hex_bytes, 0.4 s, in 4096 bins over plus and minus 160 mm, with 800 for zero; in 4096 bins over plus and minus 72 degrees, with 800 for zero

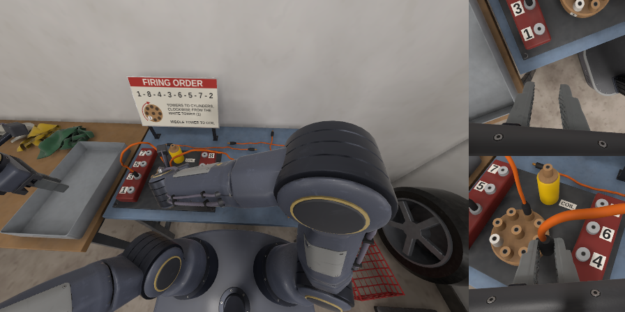R -214 485 298, -30 71 63, 90 -1 44, 16. L -484 389 196, 9 98 18, 88 0 -47, 28. Base. Head 3 53. Camera 701, 0 80 60, 100 0 0

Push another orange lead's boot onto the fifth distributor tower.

83574DBA18117F87EAFF5800800800800800800BE9800800800800800
